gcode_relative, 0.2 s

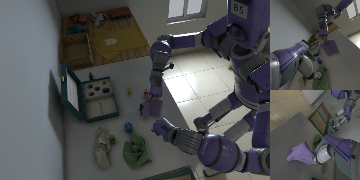R 513 -52 155, 32 -17 -93, 15 98 -13, 0, tips 16 39 123, 17 54 124, 7 45 64, -10 43 56. L 550 189 203, 9 -25 -96, -33 91 -26, 29, tips 15 -16 125, 15 -77 125, 6 -44 75, -10 -40 66. Base. Camera 745 625 971, -14 -68 -72, -97 26 -5

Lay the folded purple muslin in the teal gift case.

T1 G91 G1 X4.3 Y-7.8 Z21.5 A-0.1 B0.4 C0.3 S0.0
T2 G91 G1 X0.0 Y0.0 Z0.0 A0.0 B0.0 C0.0 S29.5
